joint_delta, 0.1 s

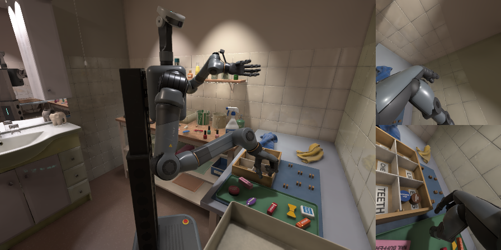R joints -14 26 -19 122 -7 -67 26, 471 -273 92, 6 -18 -98, 100 -1 7, 19, tips 17 22 123, 26 71 125, 6 44 75, -13 41 66. L joints 39 62 -10 137 -146 64 -21, 532 66 568, 59 -79 14, -79 -54 30, 96, tips 17 13 122, 29 -106 123, 6 -107 125, -18 -107 121. Torso joints 763. Base. Camera 32 -875 552, 13 94 -32, 99 -14 -1

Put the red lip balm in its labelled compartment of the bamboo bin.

R497465504482416462560499t500500500i500500500m500500500r500500500 B500500500
